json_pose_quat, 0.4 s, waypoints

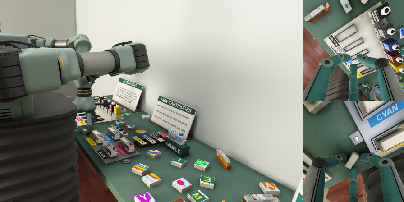R 316 115 16, 0 -5 -100, -88 -48 3, 36, tips 0 -26 147, 22 13 147, -22 13 147. L 395 383 129, 0 0 -100, 100 -2 0, 17, tips 0 16 147, 14 -8 147, -14 -9 146. Base. Camera 42 -746 390, 56 79 -26, 82 -56 5
{"right": {"position": [0.316, 0.115, 0.016], "rotation": [0.022, 0.861, -0.508, 0.012], "gripper": 0.036, "thumb": [0.000, -0.026, 0.147], "index": [0.022, 0.013, 0.147], "middle": [-0.022, 0.013, 0.147]}, "left": {"position": [0.395, 0.383, 0.129], "rotation": [0.001, 0.713, 0.702, 0.000], "gripper": 0.017, "thumb": [0.000, 0.016, 0.147], "index": [0.014, -0.008, 0.147], "middle": [-0.014, -0.009, 0.146]}, "base": [0.000, 0.000, 0.000]}

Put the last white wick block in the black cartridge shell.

{"right": {"position": [0.316, 0.115, 0.015], "gripper": 0.022, "thumb": [0.000, -0.020, 0.146], "index": [0.015, 0.009, 0.145], "middle": [-0.015, 0.009, 0.145]}, "left": {"position": [0.396, 0.383, 0.129], "index": [0.014, -0.009, 0.146]}}
